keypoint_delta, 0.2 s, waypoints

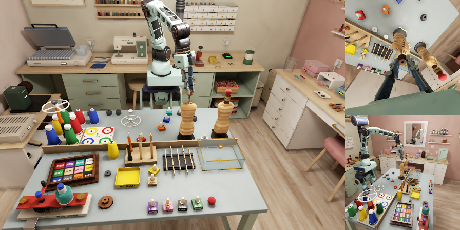R 100 497 954, 20 97 -16, 64 0 77, 24. Base. Camera 1683, 2 57 82, 100 -3 0

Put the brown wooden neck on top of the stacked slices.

R500513502507500507494500492
